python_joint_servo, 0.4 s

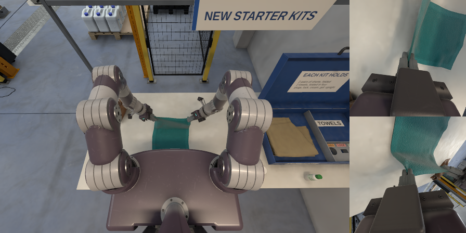R joints 6 54 41 77 -105 -37 -103, 423 -99 913, 2 58 -82, -43 74 51, 3. L joints 8 55 32 83 -114 -30 22, 430 138 914, 1 -47 -88, -100 -8 3, 7. Torso joints 889. Base. Head 0 62. Camera 8 0 1745, 47 0 -88, 0 -100 0
right.servo_j([0.109, 0.936, 0.715, 1.343, -1.839, -0.641, -1.805])
right.gripper.move(0.003)
left.servo_j([0.143, 0.966, 0.562, 1.448, -1.982, -0.529, 0.392])
left.gripper.move(0.007)
torso.move(0.889)
base.move(0.000, 0.000, 0.000)
head.move(-0.001, 1.084)

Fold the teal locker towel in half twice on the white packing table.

right.servo_j([0.100, 1.001, 0.666, 1.299, -1.884, -0.641, -1.740])
right.gripper.move(0.000)
left.servo_j([0.133, 1.041, 0.498, 1.406, -2.059, -0.539, 0.490])
